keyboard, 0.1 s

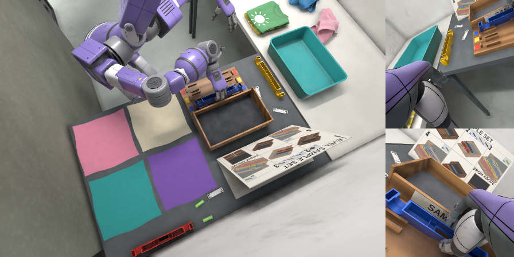R 161 877 474, 8 99 -13, 45 -16 -88, 22, tips 15 26 125, 21 63 125, 4 62 125, -12 61 122. L 187 826 856, 0 100 0, -80 0 61, 96, tips 15 12 123, 21 -106 124, 4 -106 125, -13 -107 122. Base. Camera 933, 4 95 32, 100 -4 0

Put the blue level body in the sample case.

R> r1 z2 index 0 2 0 middle 0 2 0 ring 0 1 0
